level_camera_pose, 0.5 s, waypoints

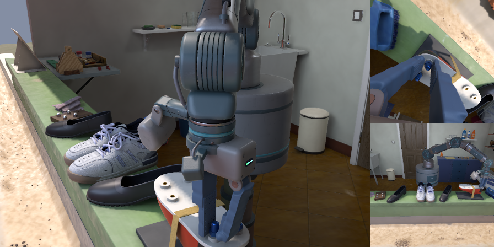R 34 327 472, 0 100 1, -77 -1 64, 19. Base. Camera 470, 0 33 95, 100 1 0
R509582368500600501423499564019 B500500500

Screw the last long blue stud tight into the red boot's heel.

R509582368500600501423499564010
